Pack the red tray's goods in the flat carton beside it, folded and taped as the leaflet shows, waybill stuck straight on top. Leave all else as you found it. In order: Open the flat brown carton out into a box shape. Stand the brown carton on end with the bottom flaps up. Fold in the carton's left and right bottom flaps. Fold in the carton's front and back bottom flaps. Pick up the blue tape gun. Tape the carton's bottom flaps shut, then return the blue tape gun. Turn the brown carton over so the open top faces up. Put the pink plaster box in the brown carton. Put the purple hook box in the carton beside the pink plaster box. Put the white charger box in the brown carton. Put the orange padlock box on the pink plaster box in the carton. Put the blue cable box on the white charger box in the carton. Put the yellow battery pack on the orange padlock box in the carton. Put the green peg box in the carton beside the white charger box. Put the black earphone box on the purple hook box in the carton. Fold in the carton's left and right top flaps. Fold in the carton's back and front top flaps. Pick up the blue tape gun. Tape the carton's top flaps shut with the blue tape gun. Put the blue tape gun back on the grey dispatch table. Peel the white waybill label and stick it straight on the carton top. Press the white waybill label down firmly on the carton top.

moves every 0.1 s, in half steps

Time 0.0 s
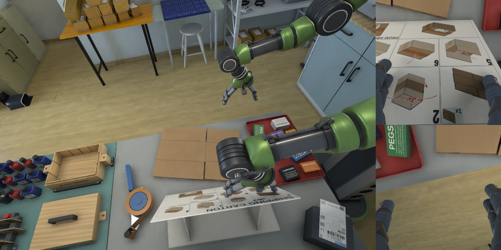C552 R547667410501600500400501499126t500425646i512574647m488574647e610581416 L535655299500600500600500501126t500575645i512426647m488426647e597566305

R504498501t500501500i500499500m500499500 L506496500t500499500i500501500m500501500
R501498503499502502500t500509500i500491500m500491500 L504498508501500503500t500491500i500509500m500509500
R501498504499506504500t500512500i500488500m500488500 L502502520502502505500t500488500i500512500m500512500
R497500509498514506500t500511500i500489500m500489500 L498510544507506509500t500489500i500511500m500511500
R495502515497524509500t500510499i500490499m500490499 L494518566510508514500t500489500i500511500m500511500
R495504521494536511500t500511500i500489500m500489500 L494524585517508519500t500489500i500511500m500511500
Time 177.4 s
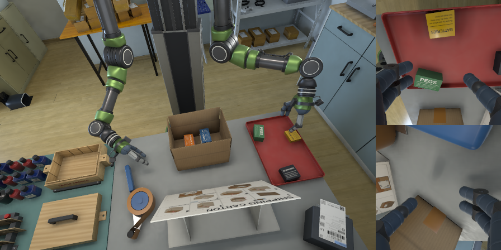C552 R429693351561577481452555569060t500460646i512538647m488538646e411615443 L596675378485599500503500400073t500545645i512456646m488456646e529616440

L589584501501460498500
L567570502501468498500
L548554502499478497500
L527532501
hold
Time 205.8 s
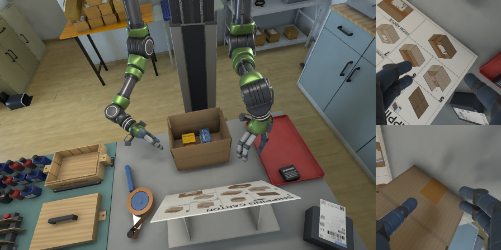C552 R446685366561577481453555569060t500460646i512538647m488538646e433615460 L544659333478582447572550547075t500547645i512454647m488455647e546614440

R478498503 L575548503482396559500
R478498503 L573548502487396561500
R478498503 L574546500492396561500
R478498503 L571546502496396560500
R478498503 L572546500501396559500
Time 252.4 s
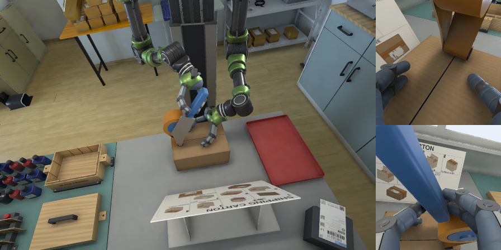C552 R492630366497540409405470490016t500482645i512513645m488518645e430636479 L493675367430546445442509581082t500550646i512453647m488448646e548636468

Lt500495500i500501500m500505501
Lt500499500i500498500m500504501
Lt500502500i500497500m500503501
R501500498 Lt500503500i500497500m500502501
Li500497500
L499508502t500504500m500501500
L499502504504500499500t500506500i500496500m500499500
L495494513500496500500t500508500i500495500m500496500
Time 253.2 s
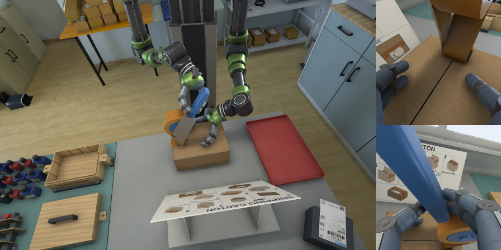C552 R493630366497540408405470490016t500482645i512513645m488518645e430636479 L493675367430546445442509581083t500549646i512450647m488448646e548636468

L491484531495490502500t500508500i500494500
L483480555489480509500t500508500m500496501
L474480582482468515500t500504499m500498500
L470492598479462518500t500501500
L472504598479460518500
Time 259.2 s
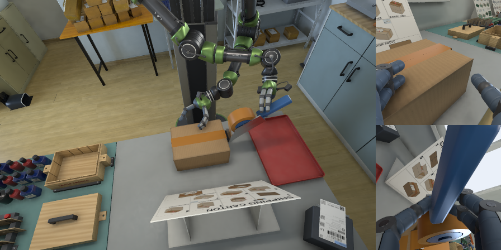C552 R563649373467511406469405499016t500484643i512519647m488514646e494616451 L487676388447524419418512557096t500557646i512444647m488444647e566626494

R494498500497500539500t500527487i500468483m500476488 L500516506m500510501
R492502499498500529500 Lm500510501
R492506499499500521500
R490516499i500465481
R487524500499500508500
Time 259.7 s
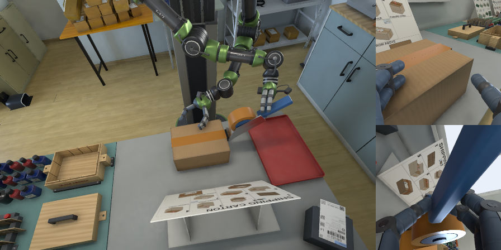C552 R563650373466506406482402500017t500484643i512521648m488514646e498612450 L487676388447524419418512557096t500557646i512444647m488444647e566626494

R482526498499500502500
R475520498501500498500
R467506497501500490500
R458490498501498484500
R450476497501496479500
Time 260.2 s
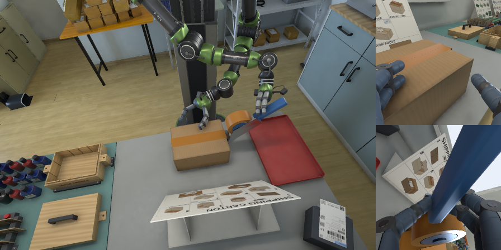C552 R559652373467511406471404499017t500484643i512521648m488514646e492617451 L487676388447524419418512557096t500557646i512444647m488444647e566626494

R446468498502496475500
R446464498502496475500t500526488i500464480
R448464499502496475500
R456468499502498477500
R468474501502498477500
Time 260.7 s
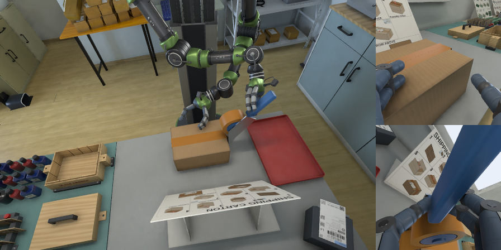C552 R551645373473521406449414496017t500483643i512521648m488514646e477626455 L487676388447524419418512557096t500557646i512444647m488444647e566626494

R492482504502498477500
R515486505502498475500 L500514506t500503500i500497500m500506501
R538478507502498475500 L499508508509500503500
R548464508502498475500t500528487m500478489 L499498510508500503500m500506501
R545442509501498479500t500529486i500469483m500479490 L500486513m500506501
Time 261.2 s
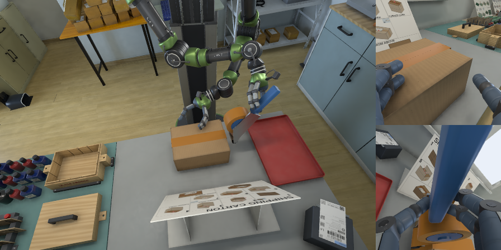C552 R556641374478527406434425494016t500482644i512517646m488513646e476627455 L486676389447525419419512557100t500560646i512442647m488443647e566626495

R531422509501498484500 L499474515504498501500m500506501
R511404506501498485500 L497466514m500503501
R490396503501500485500 L495464515m500496500
R477396500501500485500 L495468513500500500500m500494499
R471402498503500486500 L494472513m500494499
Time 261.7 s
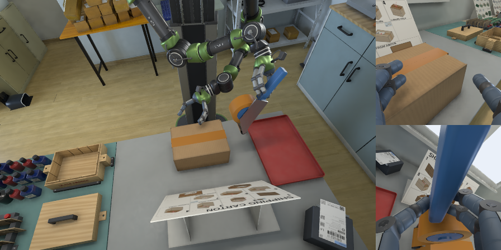C552 R557622375482531407425434492016t500482644i512517646m488513646e478626454 L486669392448526419418511556100t500560646i512441647m488444647e570624497

R473420497501500490500 L497478509m500496499
R479440499500500494500 L497484508
R487464502 L498490506
hold
hold
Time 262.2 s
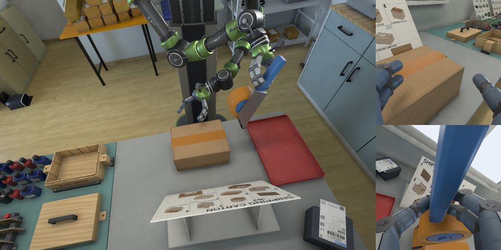C552 R554613374484532407422437491016t500482644i512517646m488513646e479625453 L486667393448526419418511556101t500560646i512441647m488441647e572623498

R497496501500502500500
hold
hold
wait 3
R498498506 L497500501
hold
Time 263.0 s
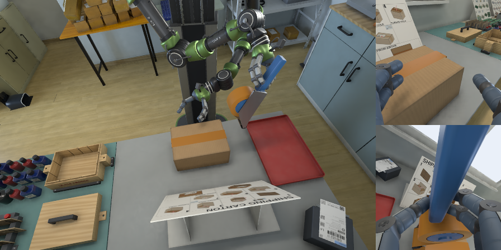C552 R554613374484533407422438492016t500482644i512517646m488513646e479625453 L486667393447526419418511557101t500560646i512441647m488441647e572623498

hold
hold
hold
R485502495501498503500
R469506485502498505500
R442516467506496513500
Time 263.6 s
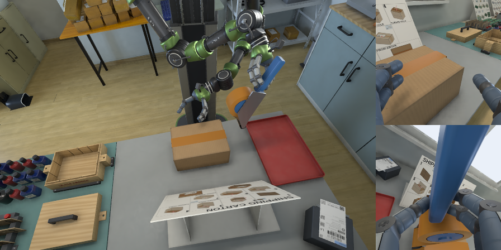C552 R552613374484533407423437491016t500482644i512517646m488513646e478626453 L486667393447526419418511557101t500560646i512441647m488441647e572623498

R417524452509496518500
R400532442512494521500
R389534436513492524500
R386536433512490525500
R384536432512490525500
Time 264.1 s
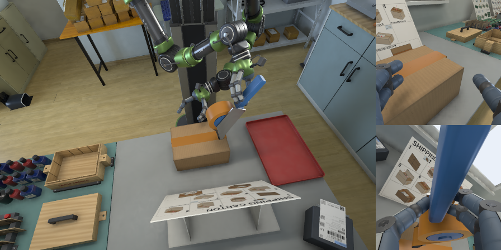C552 R533620362484538409433428482016t500482644i512517646m488513646e467629450 L486667392447526419418511557101t500560646i512441647m488441647e572623498

R384536432512490527500
R381536433514490528500
R381536433512490527500
R381536433512490525500
R381536433512488525500
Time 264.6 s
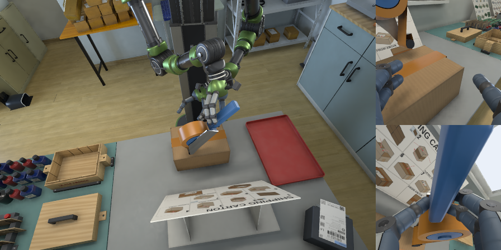C552 R509628347483544412448420470016t500482644i512517646m488513646e458632447 L486667392447526419418511557101t500560646i512441647m488441647e572623498

R383536434512488527500 L497498503
R383538434512488527500
R383538434512488527500
R384536432512486527500
R383536434510486527500t500530486m500480491
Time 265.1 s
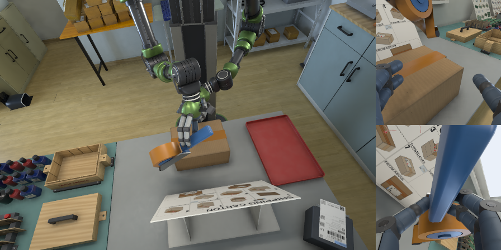C552 R485637333483549414466415459016t500482644i512517646m488513646e451631442 L486667393447526419418511557101t500560646i512441647m488441647e572623498

R383536434510484527500
R383536434510484527500
R384536432510484527500
R383536434510484527500
R387534435508484526500
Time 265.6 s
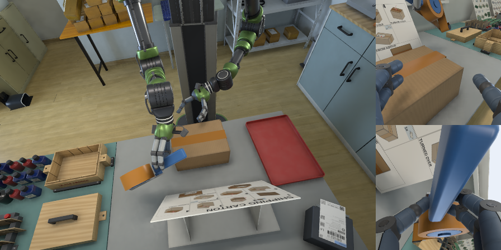C552 R461645318485552416487415449016t500482645i512517645m488513646e446630435 L486667393447526419418511557101t500560646i512441647m488441647e572623498

R395532442509486524500
R415524453506488519500
R439516468506490515500
R464506481
R483500494500498506500
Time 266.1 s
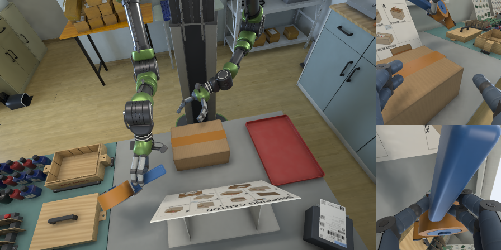C552 R444651308486555418501417444016t500482645i512517645m488513646e442627428 L486667392448526419418511557101t500560646i512441647m488441647e573623498

hold
R499496502
hold
hold
R500498506497500508500
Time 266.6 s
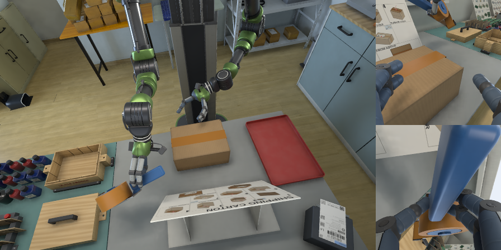C552 R444651308486555418502417444016t500482645i512517645m488513646e442627427 L486667393447526419418511557101t500560646i512441647m488441647e573623498

R501500509494498511500
R500502513494484513500
R500504513494466513500
R496510511494442511500
R494516506497426508500
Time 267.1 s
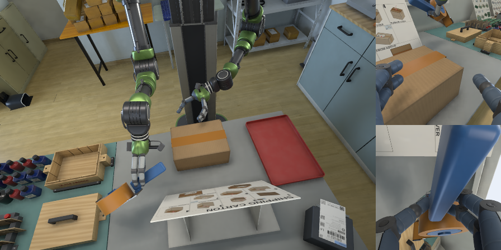C552 R444652309500551414519416449016t500482645i512517645m488513646e441629432 L486667393447526419418511557101t500560646i512441647m488441647e573623498

R490532503498426506500
R493548502499434504500
R497568501500446506500
R500578500500454506500
R500584500500462506500t500531485m500480490
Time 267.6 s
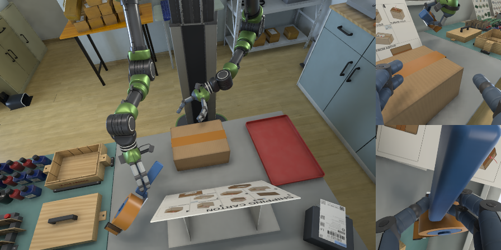C552 R444665309535553423540417462016t500482645i512517645m488513646e436629432 L486667393448526419418511556101t500560646i512441647m488441647e572623498

R499582502500468506500
R494570506499470508500
R485554512500468513500
R472536520502460520500
R459526528501452528500
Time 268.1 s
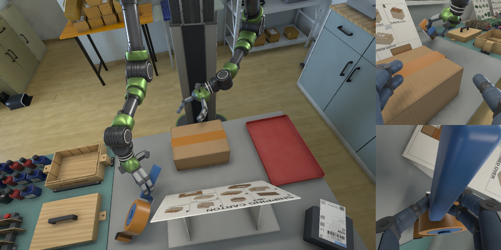C552 R442678311549558434555421472016t500482645i512517645m488513646e433628429 L486667393448526419418511557101t500560646i512441647m488441647e573623498

R450522534500444536500
R443522535498440542500
R440522532495436545500i500471485
R438524531491436545500
R437528529485438548500
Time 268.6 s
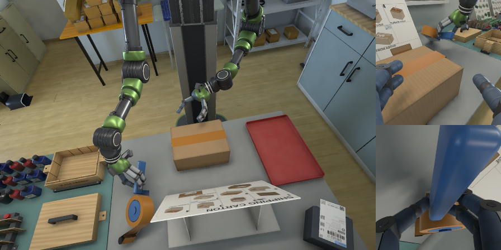C552 R430684318554572457581442504016t500482645i512517645m488513646e430627428 L486667393448526419418511557101t500560646i512441647m488441647e573623498

R435534528482440547500
R438538525479444548500
R442540522475450546500
R455540520472458543500
R467540516472468539500
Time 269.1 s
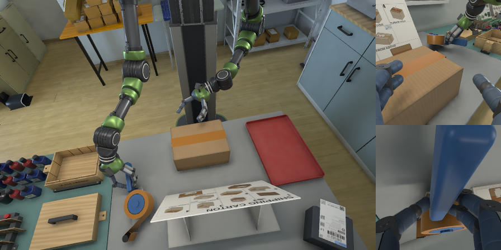C552 R418693322543582463586474543016t500482645i512517645m488514646e429629433 L486667393448526419418511557101t500560646i512441647m488441647e572623498

R478538516473478535500
R485534512475486529500
R492528510479490523500m500478489
R497520508485492514500t500523490i500478490m500483492
Rt500508497i500492497m500494498
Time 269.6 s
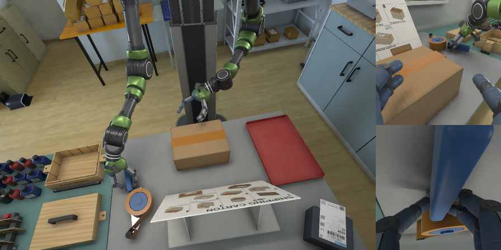C552 R415699324532583455584496554016t500482645i512517645m488514646e431632440 L486667393448526419418511557101t500560646i512441647m488441647e572623498

R501504504t500499500i500501500m500501500
Rt500498500i500502500m500502500
Rt500497500i500503500m500503500
Rt500497500i500503500m500504500
Rt500494500i500506501m500509500
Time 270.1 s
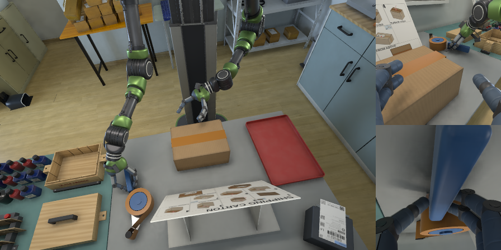C552 R415700324532583454584497554025t500478645i512521645m488518647e431632441 L486667393448526419418511557101t500560646i512441647m488441647e572623498

Ri500504501
Rt500497500
hold
Rt500496500i500505500m500505500
R499492502t500494500i500507500m500507500
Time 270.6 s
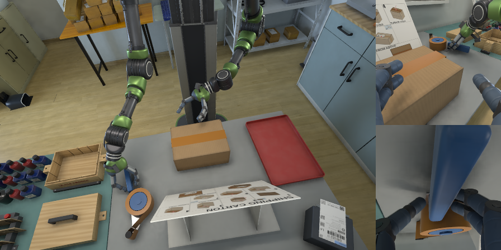C552 R415700324532583454584497554037t500472645i512526646m488526647e431632441 L486667393448526419418511556101t500560646i512441647m488441647e572623498

R499486504m500506500
R495470507
R492456512
R490444516
R490438518
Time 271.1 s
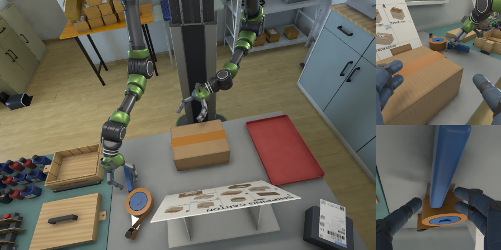C552 R414693326532583454584497554046t500468645i512531646m488531647e431633443 L486667393447526419418511557101t500560646i512441647m488441647e572623498

R492444516
R494456511
R495474507
R499486504
hold
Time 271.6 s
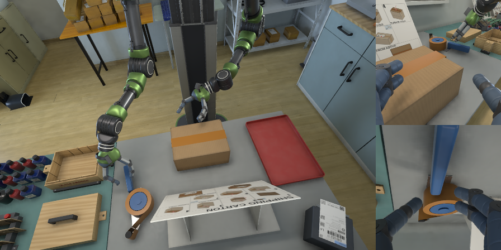C552 R413686327532583454584497554046t500468645i512531646m488531647e431633446 L486667393448526419418511557101t500560646i512441647m488441647e572623498

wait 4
R501500503
R502500501
hold
hold
R501498503
hold
hold
R501484503 Lt500497500i500503500m500504500
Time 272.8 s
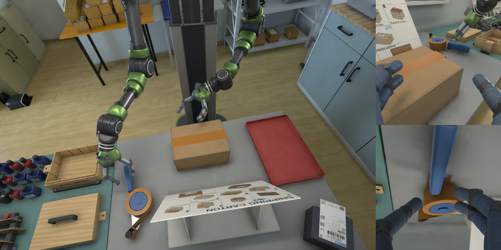C552 R413686327532583454584497554046t500468645i512531646m488531647e431633446 L486667393448526419418511557101t500560646i512441647m488441647e572623498

R501470503 Lt500489500i500511500m500511500
R501458503 Lm500511500
R499456502 Lt500489500i500511500m500512500
R499468502 Lt500489500i500511500m500512500
R500480500 Lt500489500i500511500m500512500
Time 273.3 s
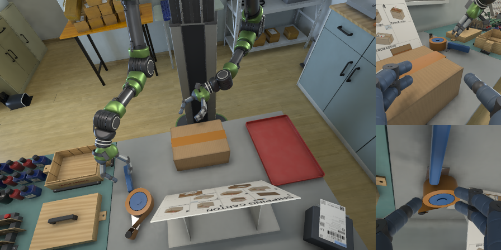C552 R413679327532583454584497554046t500468645i512531646m488531647e431634446 L486667393447526419418511557071t500545646i512456647m488457647e572623498

Lt500489500i500511500m500512500
Lt500489500i500512500m500512500
R501498503 Lt500488500i500512500m500512500
Lt500488500i500512500m500511500
Lt500495499i500504499m500504499
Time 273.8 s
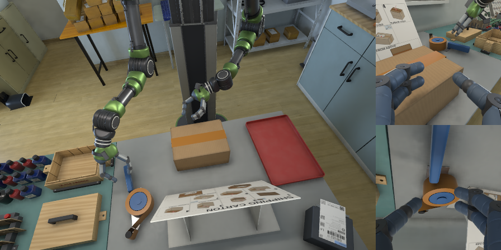C552 R413678327532583454584497554046t500468645i512531646m488531647e431633446 L486667393448526419418511556037t500528646i512473647m488474647e572623498

Lt500484495i500513497m500513497
L504498501t500495499i500504499m500503499
Lt500486496i500511498m500510498
Lt500504502i500498501m500498501
Lt500505502m500497501
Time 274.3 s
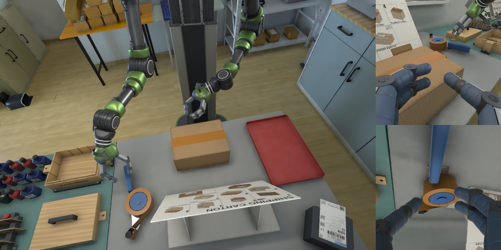C552 R413678327532583454584497554046t500468645i512531646m488531647e431634446 L486667392448526419418511556020t500518644i512481645m488481645e572623498

hold
Lm500497501
L499500502
R499494502 L499496502
R499482502e500484500 L499484502e500484500
R499464502e500466500 L501464503e500466500
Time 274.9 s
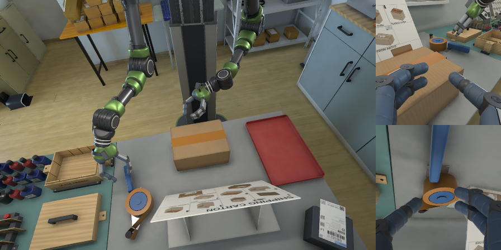C552 R413677327532583454584497554046t500468645i512531646m488531647e431633446 L486665392448526419418511557030t500524645i512477646m488477647e572623498

R501446503e500452500 L501446503e501450503
R501436503e500446500 L501436503e501444503
R501436503e500446500 L499438502e502444501
R499440502e500446500 L499440502e500444500
R499444502e500446500 L499444502e500446500
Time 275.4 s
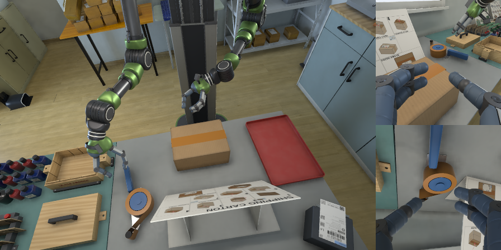C552 R413665327532583454584497554046t500468645i512531646m488531647e431623446 L486653393448526419418511556030t500524645i512477646m488477647e572612498

R499448502e500446500 L501448503e500446500
R501460503e500450500 L501462503e499450497
hold
hold
hold
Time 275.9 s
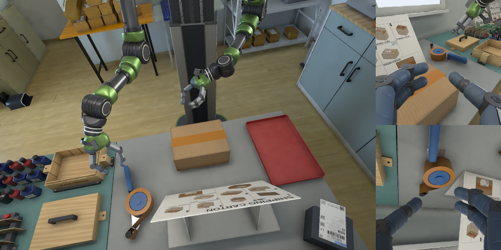C552 R413659327532583455584497554046t500468645i512531646m488531647e431614446 L486648393448526419418511556030t500524645i512477646m488477647e572603498

hold
B500502497
B499511488
L501498503 B499526473
B500541459
B500550449
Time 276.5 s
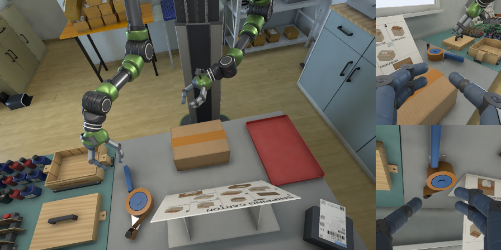C552 R410659333530583452588496548046t500468645i512531646m488531647e439614450 L488647393442526423423511562030t500524645i512477646m488477647e583603491

B500554446
B500552448
B500544454
B499531466
B500516482
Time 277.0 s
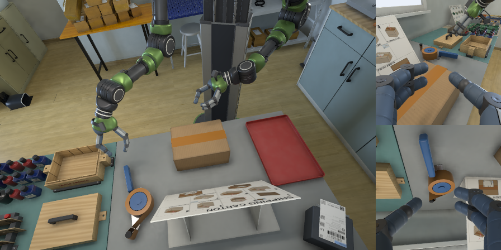C552 R413658345520583448595497531046t500468645i512531646m488531647e459614456 L500647390429526435435510575030t500524645i512477646m488477647e608604471

R488502504
hold
hold
hold
hold
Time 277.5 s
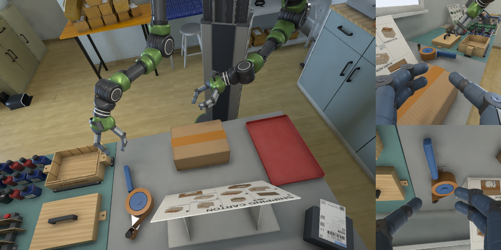C552 R410659347520583447595497531046t500468645i512531646m488531647e459614456 L497647391428526435436511576030t500524645i512477646m488477647e609603470

hold
hold
hold
hold
L501488492
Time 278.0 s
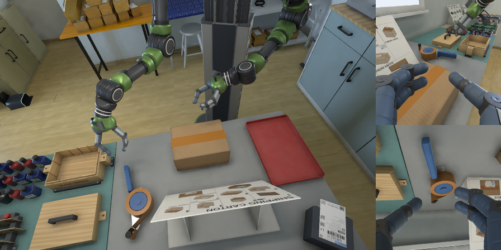C552 R411659346520583448595497531046t500468645i512531646m488531647e459614456 L498647390428526435436511576030t500524645i512477646m488477647e609603470

L503472478499500497500
L504446453498500495500
L505424432494500492500
L506410415493500491500
L511404407493500489500
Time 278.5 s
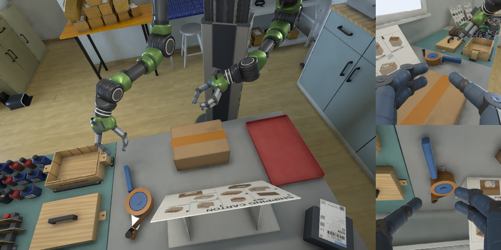C552 R411659346520583448595497531046t500468645i512531646m488531647e459614456 L499637380429527435436515576030t500524645i512477646m488477647e600606472

L517402402492500487500
L525404397490500486500
L535410394489502483500
L542416392488502481500
L551426391486500478500
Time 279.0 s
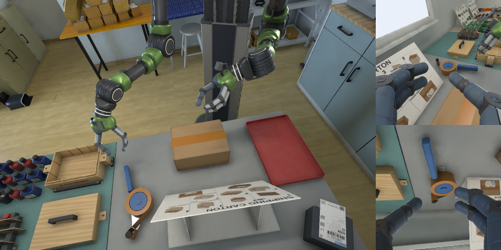C552 R411659346520583448595497531046t500468645i512531646m488531647e459614456 L504618359431530434440526575030t500524645i512477646m488477647e583613462

L560436389484500478500
L572448390483500475500
L580460390482502473500
L589474396483502471500
L597486398481502470500
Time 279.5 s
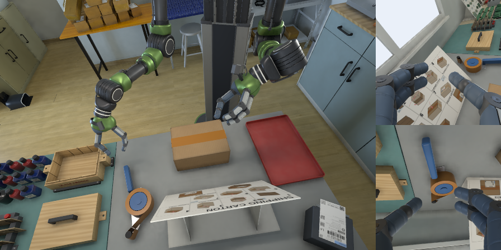C552 R411659346520583448595497531046t500468645i512531646m488531647e459614456 L518608336436533431447545572030t500524645i512477646m488477647e574617439

L603498405480500467500
L608508408480500467500
L611518413480500467500
L611526418480502467500
L614532421480502467500
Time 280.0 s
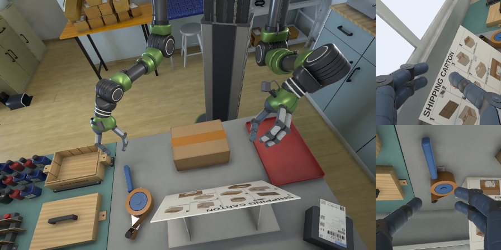C552 R411659346520583448595497531046t500468645i512531646m488531647e459614456 L540610316442536427460566564030t500524645i512477646m488477647e574616423

L615538426480502467500
L615544430480500467500
L613550436480500467500
L613558444480500467500
L612566452480502467500
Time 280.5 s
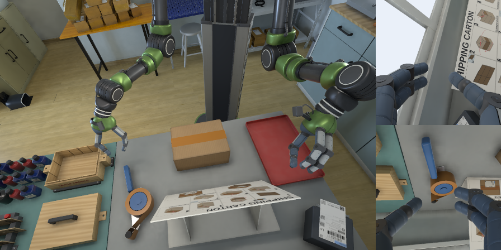C552 R411659346520583448595497531046t500468645i512531646m488531647e459614456 L564619301449537422478582554030t500524645i512477646m488477647e578614414

L611576462481502470500
L610584470483500471500
L604592481484500473500
L600598492485500476500
L594606505486500478500
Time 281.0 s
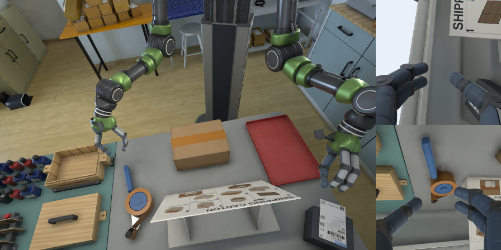C552 R411659346520583448595497531046t500468645i512531646m488531647e459614456 L586637294455537419496590543030t500524645i512477646m488477647e582614413

L588610514486500480500
L581614522488500481500
L577616529489500483500
L572620536493500485500
L568620543494498487500
